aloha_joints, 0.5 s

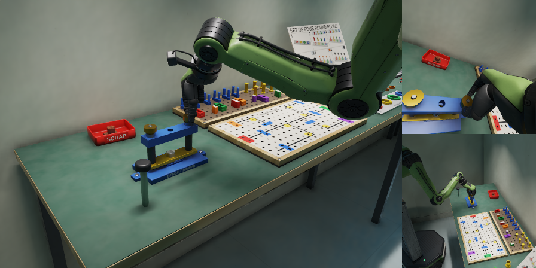R joints 2 31 112 -93 64, 460 -380 885, 5 3 -100, 53 -85 0, 14, tips 14 27 124, 15 67 126, 6 46 62, -10 43 56. Torso joints 747. Base. Camera 208 303 1174, 28 -86 -42, -95 -32 2
[0.040, 0.543, 1.955, -1.623, 1.109, 0.15, 0.014, 0.027, 0.124, 0.015, 0.067, 0.126, 0.006, 0.046, 0.062, -0.010, 0.043, 0.056, 0.747, 0.000, 0.000, 0.000]

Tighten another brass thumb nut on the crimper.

[0.053, 0.546, 1.970, -1.658, 1.118, 0.31, 0.015, 0.016, 0.124, 0.015, 0.078, 0.126, 0.006, 0.043, 0.070, -0.010, 0.042, 0.061, 0.747, 0.000, 0.000, 0.000]
